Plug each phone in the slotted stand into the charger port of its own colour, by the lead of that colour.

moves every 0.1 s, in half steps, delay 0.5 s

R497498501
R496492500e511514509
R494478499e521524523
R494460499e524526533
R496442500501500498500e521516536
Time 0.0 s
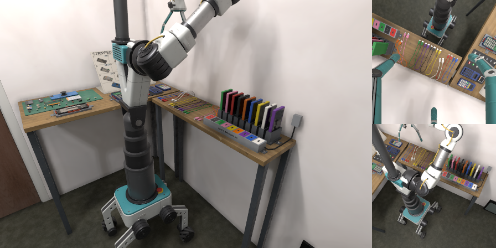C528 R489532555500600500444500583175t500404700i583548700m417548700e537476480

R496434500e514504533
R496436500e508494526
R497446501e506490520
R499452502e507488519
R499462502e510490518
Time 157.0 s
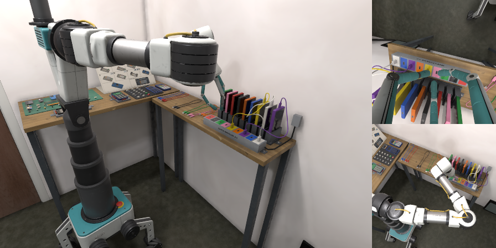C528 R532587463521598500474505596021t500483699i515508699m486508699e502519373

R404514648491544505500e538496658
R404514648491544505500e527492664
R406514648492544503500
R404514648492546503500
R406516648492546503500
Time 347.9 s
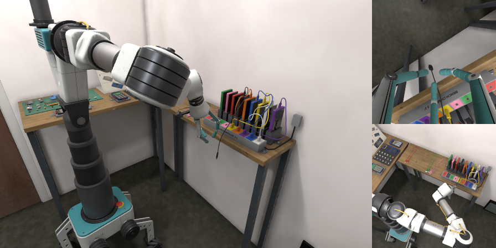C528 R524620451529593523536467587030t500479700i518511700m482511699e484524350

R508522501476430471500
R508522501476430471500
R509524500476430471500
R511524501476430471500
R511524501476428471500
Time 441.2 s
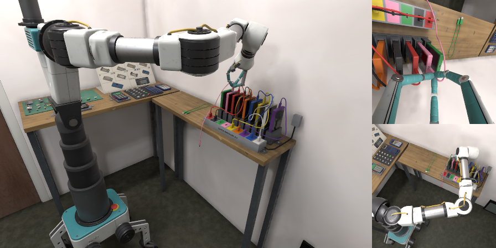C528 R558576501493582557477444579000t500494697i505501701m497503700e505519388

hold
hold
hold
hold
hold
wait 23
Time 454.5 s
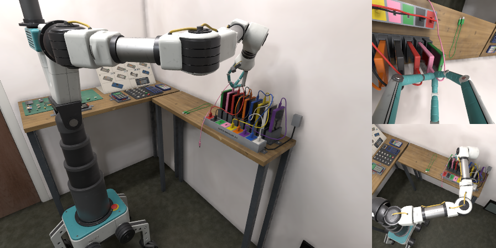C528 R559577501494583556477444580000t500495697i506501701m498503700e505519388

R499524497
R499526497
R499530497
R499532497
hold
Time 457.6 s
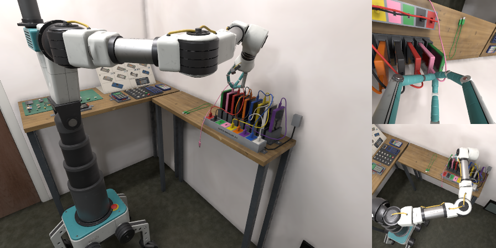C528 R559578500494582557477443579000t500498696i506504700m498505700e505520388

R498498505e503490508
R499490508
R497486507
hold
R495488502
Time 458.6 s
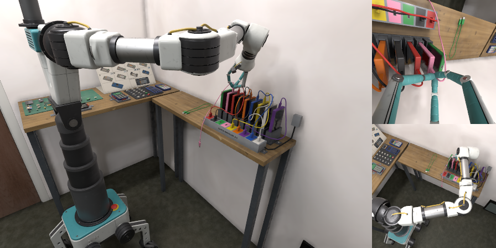C528 R559577501493583556477444580000t500496696i506503700m498503700e505519389

R496504498
R496510498
R497510497
R497514497
R497518497
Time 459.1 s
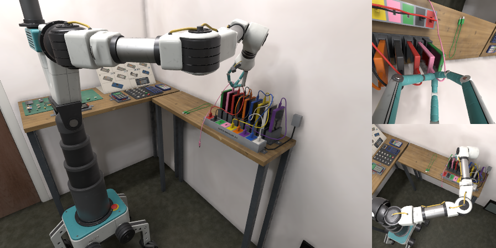C528 R559577501494583556477444580000t500496696i506503700m498503700e505518389

R499522497
R499526497
R499530497
R501534498
R501534498
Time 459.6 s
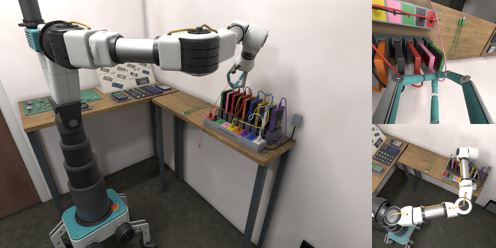C528 R559578501494582557477444579000t500497696i506503700m498503700e505519388

hold
hold
R501514503
R499498506
R499490508
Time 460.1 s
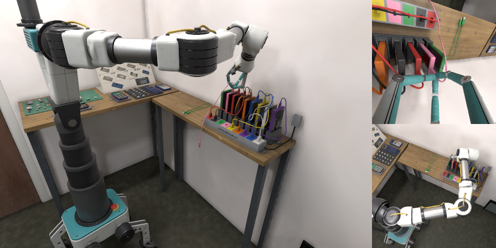C528 R559578500494582558477443579000t500499695i505505700m498505700e505520388

R499486508
hold
hold
hold
R496492500
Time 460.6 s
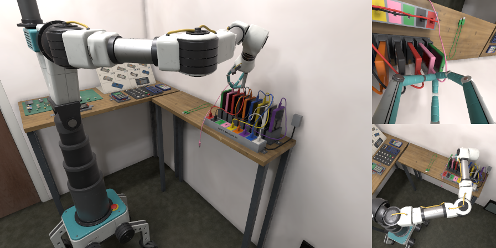C528 R559578501493582557477444579000t500497696i505504700m498504700e505520388

hold
hold
R494498499500506500500
R493502497500512500500
R493506497500516500500
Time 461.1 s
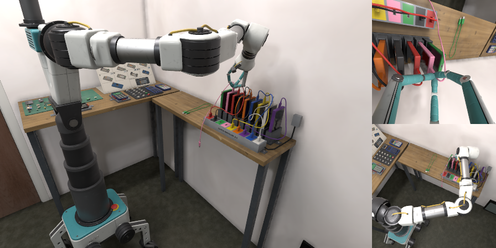C528 R559577501493583556477444580000t500496696i506503700m498502700e505519389

R494506495500516500500
R493508497
R495512496500506500500
R497516497
R499520497
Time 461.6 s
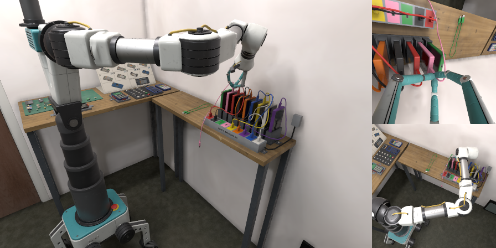C528 R559577501496583556481444581000t500496696i506503700m498503700e505519387

R499524497i469482484
R499528497e501502503
R499532497
R499534497
R499534497
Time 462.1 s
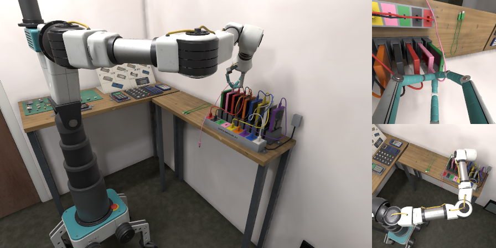C528 R558578501499582557485443581000t500497696i506504700m498503700e504520385

R499534497
hold
hold
R499514502
R499498506
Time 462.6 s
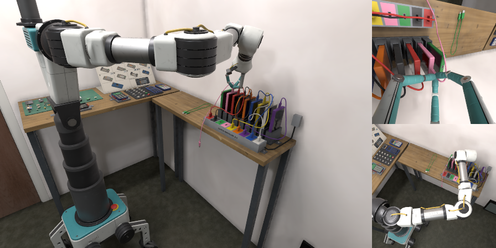C528 R558578500500581558485442580000t500499695i505505700m498505700e504519385

R499490508
R499486508
R496488505
hold
hold
hold
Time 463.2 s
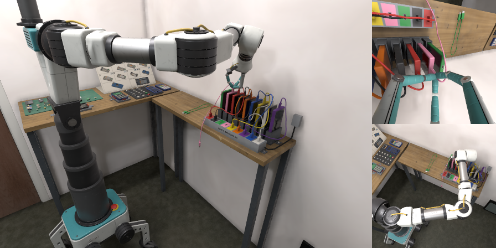C528 R559578500499582557485443581000t500497696i505504700m498504700e504519385

hold
hold
R496500498
R496504498
R496508498
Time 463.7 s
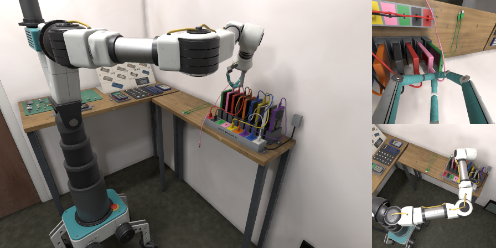C528 R559577501499583556485444582000t500496696i505503701m498502700e504519386

R496510498
R497514497
R499518497
R499522497
R499526497
R499530497
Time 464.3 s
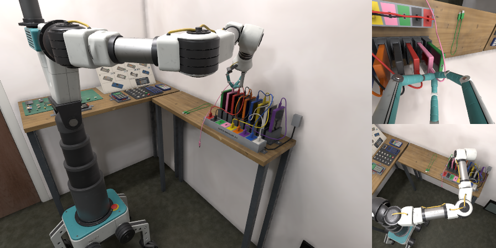C528 R559577501499582557485444581000t500496696i505503701m498503700e504519385

R501532498
R501532498
hold
hold
R500514504
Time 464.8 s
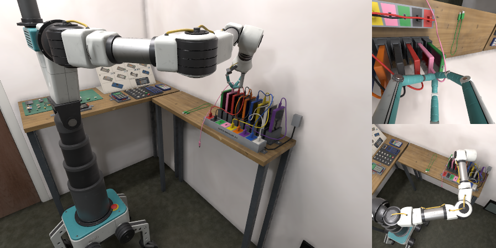C528 R558578500499582558485443581000t500498696i505505700m498504700e504520385

R499498506
R499490508
R499486508
hold
R495488502
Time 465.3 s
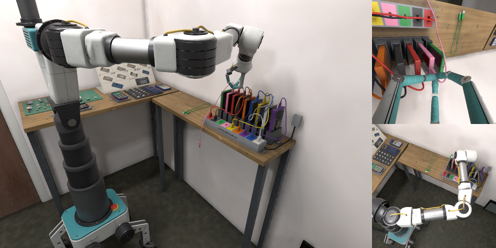C528 R558578500499581558485443580000t500499695i505506700m498504701e504520385

hold
hold
hold
hold
hold
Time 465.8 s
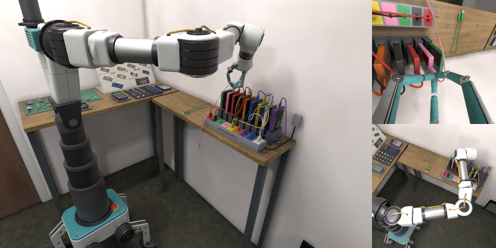C528 R559577501499583556485444582000t500496696i505503701m498502700e504519386

R496500500
R496502500
R496506500
R496506500
hold
hold
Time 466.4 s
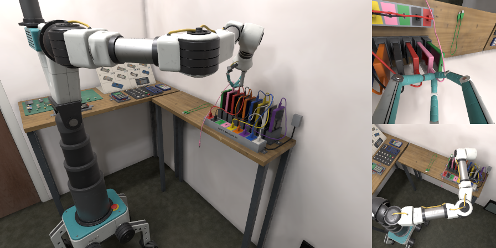C528 R559577501499583556485444582000t500496696i505503701m498502700e504519386

hold
Ri470483484m526484485
Rt500508497i479488489m517489489
Rt500496501i496497496m501499496
Rt500488503i508504499m489505499
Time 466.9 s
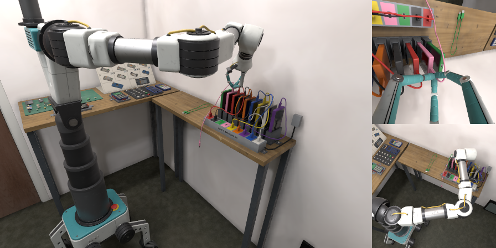C528 R559577501499582557485444581000t500496696i505503701m498502700e504519386

Rt500488503i510506499m488506499
Ri511506501m489506501
Ri508504501m496503501
Ri506503500
Ri501501500m501500500
Ri497499500
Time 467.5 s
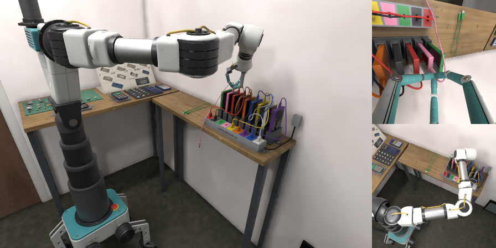C528 R559578501499582557485444582008t500488698i508505699m492505699e504520386

hold
hold
hold
R492470488t500496500i502501500m497501500e495486487
R489442475t500495500i503502500m496502500
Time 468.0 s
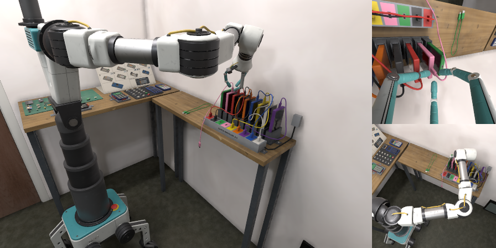C528 R559578501499583556485444582023t500483699i518510699m485509700e504520386

R482418463499498497500i503502500
R473414459494492495500
R460424462481478485500i502501500
R445440471470464475500
R436456477460452467500
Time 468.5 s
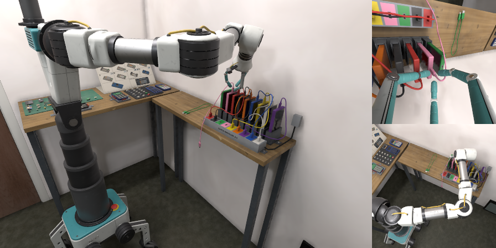C528 R558576500499583557485444582024t500481699i516509700m484509699e504518384

R428466480457448465500
R420480477456448467500e504472520
R411496473457452474500e502474514
R395524465460458486500
R381552461464464497500
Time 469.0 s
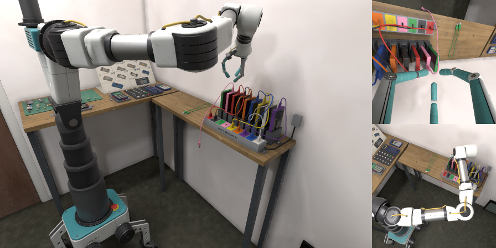C528 R552562492501588547469455584030t500479699i519511700m481511699e502513381

R374576458467470505500
R374590458468472507500
R386604466478474501500
R400622474486474492500
R423640487501476478500e490550465
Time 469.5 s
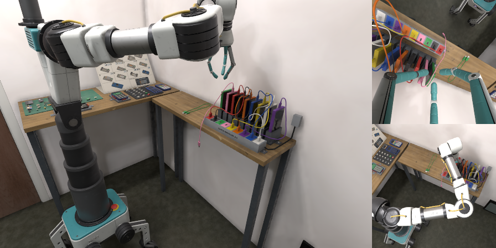C528 R534562485507598520435489575030t500479699i519511700m481511699e503509384

R441652495512476473500e485558456
R453656503519476467500i499500500e483566459
R458652505521476468500
R464632508520478470500
R469604506518482475500
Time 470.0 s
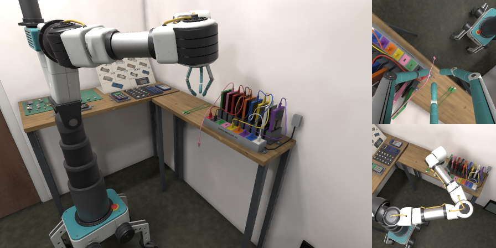C528 R511583476506600504422502562030t500479699i519511700m481511699e503516381

R479564503
R488530501
R497508503503498497500
hold
hold
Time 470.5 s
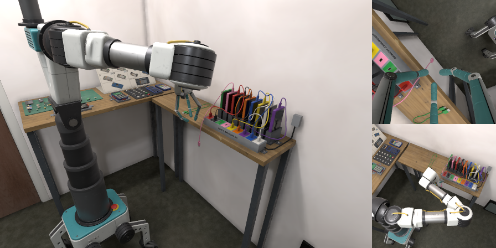C528 R504614478525595518414513550030t500479699i518511700m481511699e500529376

hold
R507516499503498493500
R519538498506494487500
R529560494509492480500
R536568494511490476500
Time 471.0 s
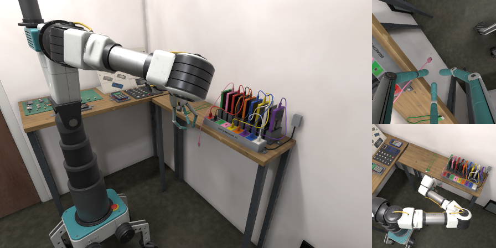C528 R503620479529593523413516547030t500479699i518511700m481511699e499532375

R533566495511490476500
R528556495509490480500
R517536497
R507518499505496494500
hold
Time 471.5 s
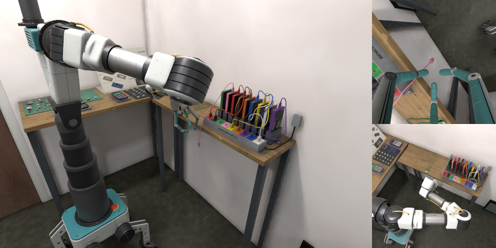C528 R507627478535590527413520546030t500479699i518511700m481511699e498536374

hold
hold
hold
hold
hold
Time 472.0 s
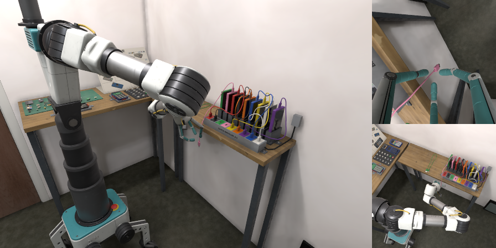C528 R512636478543584533414527542030t500479699i518511700m481511699e496539372

R500496500
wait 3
R504512506498500499500e505500509
R510524511e509504519
R513532515
R514532513
R512528512
R508524510
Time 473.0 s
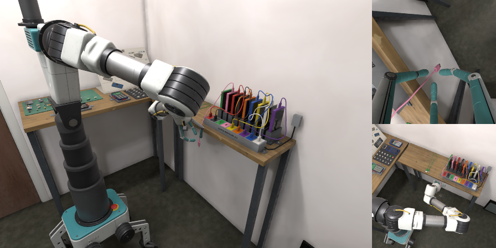C528 R513636478543584534414527542030t500479699i518511700m481511699e496539372

R506516507
hold
R499500502
hold
hold
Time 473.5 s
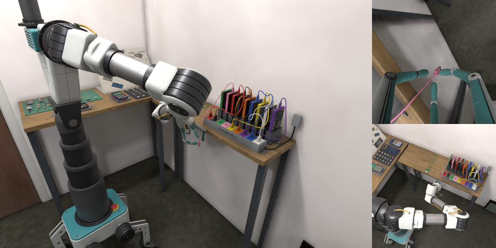C528 R516643481543584533414528542030t500479699i518511700m481511699e498542377

Rt500504500i496497500m504498500
hold
Rt500504500i496497500m504498500
Rt500504500i495498500m504497500
Rt500504500i495498500m504497500
Rt500504500i495498500m504497500
Rt500504500i496497500m504498500
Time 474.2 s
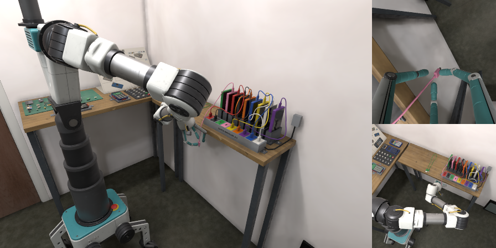C528 R516644481543584533414528542025t500481699i516509700m483510699e498542378

Rt500504500i496497500m504498500
Rt500504500i496497500m504498500
Rt500504500i495497500m504498500
Rt500504500i495497500m504498500
Rt500505500i495497500m505497500
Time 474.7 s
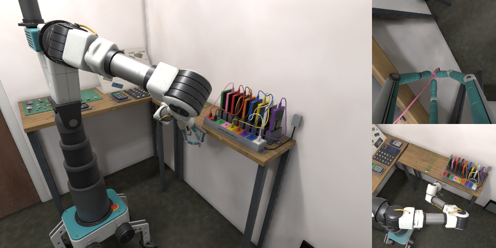C528 R516644481543584533414528542011t500487699i509506700m489506699e498542378

Rt500505500i498499499m506497499
Rt500506500m507496499
Rt500508499m507496499
Rt500506497i493496497m507495496
Rt500511496i486492495m513491494
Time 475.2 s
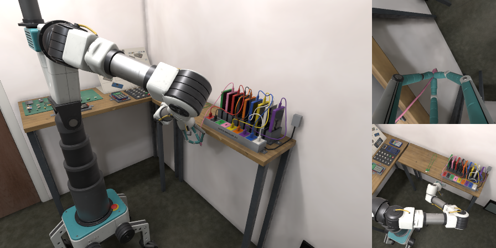C528 R516644481543584533414528542001t500492700i504502701m493504700e498542378

Rt500511496
hold
Rt500511496i487491494m514491494
Rt500512495i485490493m515491493
Rt500513495m516490493
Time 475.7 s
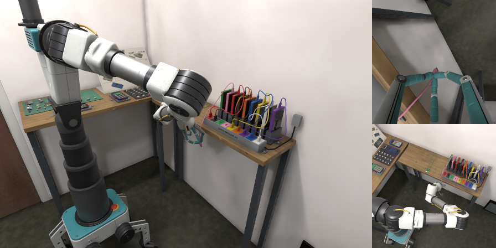C528 R516644481543584533414528542000t500494701i504503700m495504701e498542378

hold
hold
R484470491497500503500
R472442479496502505500
R464412473496506509500
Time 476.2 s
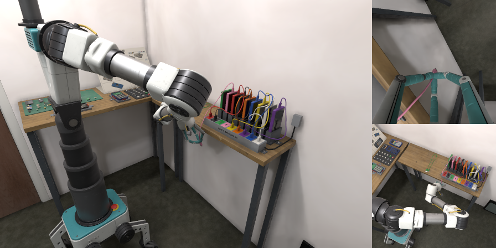C528 R516644481543584533414528542000t500495700i503503701m495503701e498542378

R469394471497510512500
R483376479499518517500
R496362485500526520500
R505354489502532521500
R511352490503534521500i484490492m517490492e492440479
R526364490502542521500i485490493m515490493
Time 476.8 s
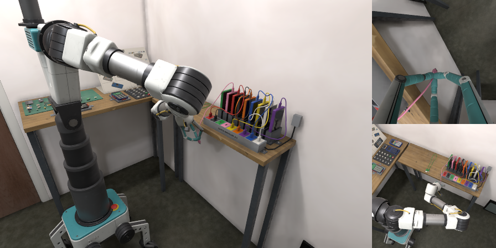C528 R513635478541586531414525543000t500495700i503503701m495503701e497537372

R547382488500548520500i484490492m517490492
R571418488498558514500i485490493m515490493
R588448490496564509500
R593472489496562505500
R586484491495556502500
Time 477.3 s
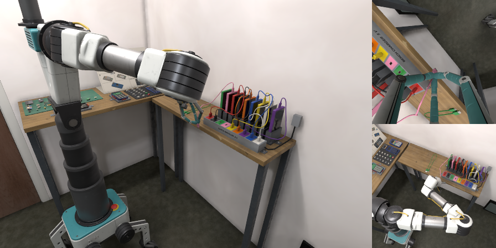C528 R513607474534591525421513560000t500495700i503503701m496503701e495525367

R558492493496538500500
hold
hold
hold
R498496499
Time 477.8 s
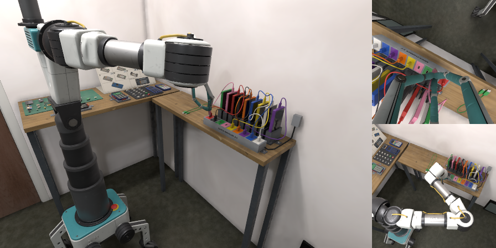C528 R529593471533594510451508587000t500495700i503503701m496503701e499521374

hold
R502500501500512500500
R512504503501534503500e510496522
R519508506501554503500e518496543
R525510507502566505500
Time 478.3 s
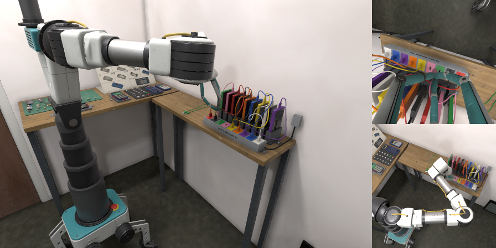C528 R535593470534594504462509592000t500495700i503503701m496503701e500521376

R526512505500570504500
R529512504502572505500
R528512506500572504500
R528512506501572503500
R525516507501560503500
R523526508502538501500
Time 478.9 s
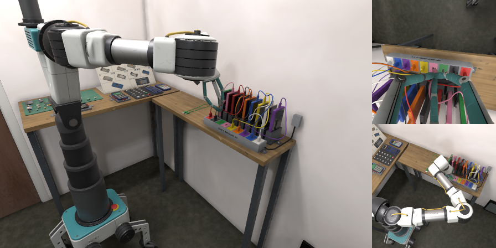C528 R538595470531595495491508599000t500495700i503503701m496503701e504521384

R516526507
R508516506
Re501496503
hold
R497496501500500500500
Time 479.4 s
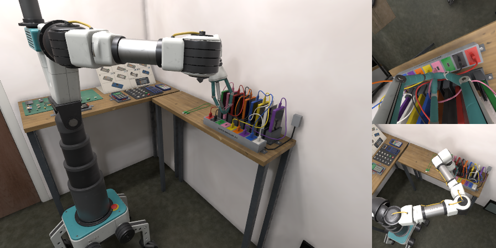C528 R544598470522596482539508592000t500495700i503503701m496503701e507522395

R497496501
hold
hold
R497504501
R497512501497500501500
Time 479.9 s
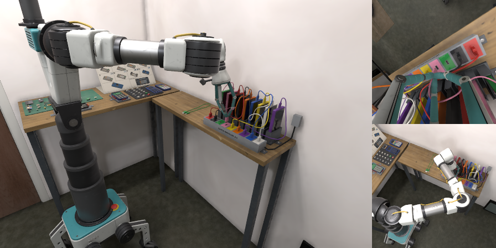C528 R546601471522596482543508590000t500495700i503503701m496503701e507522396

R497516503
R497514501
R497510501
R498508499
hold
hold
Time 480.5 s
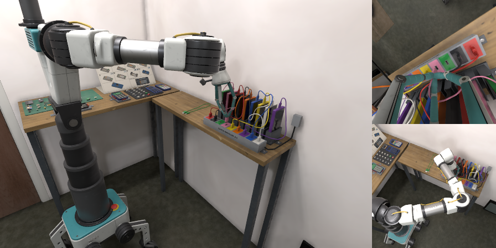C528 R546603471521596481543508590000t500495700i503503701m496503701e507523397

Rt500514494i482489491m518489491
Rt500517493i480487490m520487490
Rt500519492i477486488m523486488
Rt500520491i475485487m525485487
R496502500t500523489i471483484m529482484
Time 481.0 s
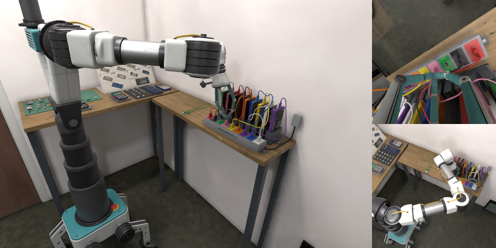C528 R546605471521596480543509590000t500495700i503503701m496503701e507524397

R496506500
R496510500t500521491i474484486m526484486
R496514500t500523490i471483484m529482484
R496518498
R496518498
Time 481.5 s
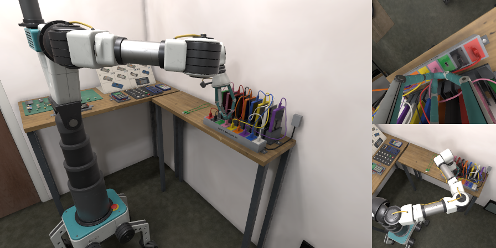C528 R546605471521596481543509590000t500496700i503503700m496503701e507524397

R496520498i471482484
R496520498
R495520498
hold
R496520498
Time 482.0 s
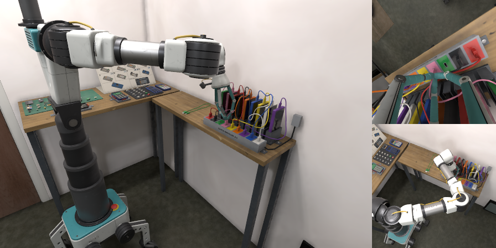C528 R546606472521596481543509590000t500496699i503503700m496503700e507525398

hold
hold
R497512497
R497504497
R497500497
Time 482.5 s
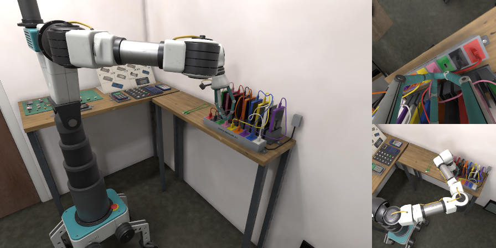C528 R546607472522596481543508590000t500496699i503503700m496503700e507525398

R497496497
R497494497
hold
hold
Rt500516493i478487489m521487489
Rt500511496i485490493m515491493
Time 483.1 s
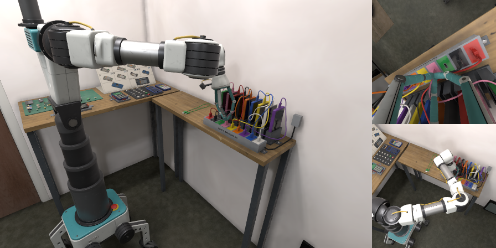C528 R546607472521596481543509590000t500496699i503503700m496503700e507525398

hold
hold
hold
Rm515491493
Rt500506497i491494495m509494495
